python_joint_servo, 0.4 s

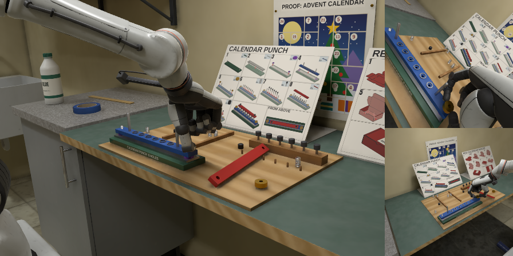R joints 23 -8 123 28 50 -84, 531 -70 913, 4 1 -100, 92 39 4, 3, tips 9 49 154, 39 82 156, 9 63 98, -14 59 88, -31 58 80. Torso joints 363. Base. Camera -57 -750 1229, 63 72 -28, 74 -67 -5
arm.servo_j([0.396, -0.144, 2.155, 0.494, 0.874, -1.474])
arm.gripper.move(0.003)
arm.move_thumb(0.009, 0.049, 0.154)
arm.move_index(0.039, 0.082, 0.156)
arm.move_middle(0.009, 0.063, 0.098)
arm.move_ring(-0.014, 0.059, 0.088)
arm.move_little(-0.031, 0.058, 0.080)
torso.move(0.363)
base.move(0.000, 0.000, 0.000)

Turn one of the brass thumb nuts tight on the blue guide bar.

arm.gripper.move(0.000)
arm.move_thumb(0.018, 0.053, 0.152)
arm.move_index(0.034, 0.076, 0.154)
